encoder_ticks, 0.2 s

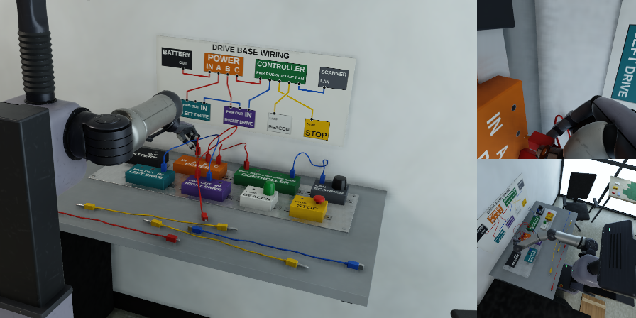R joints 93 5 57 50 57 70 -133, 676 -115 84, -1 -68 -73, 100 0 -1, 3, tips 13 29 104, 13 50 105, 6 38 53, -8 36 47. Torso joints 772. Base. Camera -854 -758 735, 88 28 -38, 33 -94 5
3108,2103,2693,2620,2697,2849,532,3,13,29,104,13,50,105,6,38,53,-8,36,47,772,0,0,2048

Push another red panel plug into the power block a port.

3094,2093,2693,2598,2702,2843,521,0,16,52,94,18,27,94,6,38,53,-8,36,47,772,0,0,2048
